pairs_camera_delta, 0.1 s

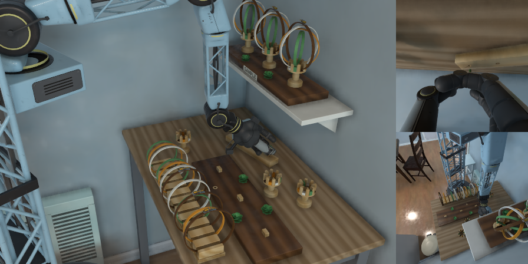R 268 62 1601, 74 46 50, -28 -47 84, 34, tips 0 -11 175, 30 -25 119, 0 47 179, -30 31 178. Base. Camera 949, 0 -86 -51

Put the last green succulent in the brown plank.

position x=+0 y=+0 z=-1 rotation rx=+0.0 ry=-0.4 rz=-0.3 grip=-15 thumb thumb_x=+0 thumb_y=+4 thumb_z=-1 index index_x=+0 index_y=+0 index_z=+0 middle middle_x=+0 middle_y=-8 middle_z=-1 ring ring_x=+0 ring_y=+0 ring_z=+0
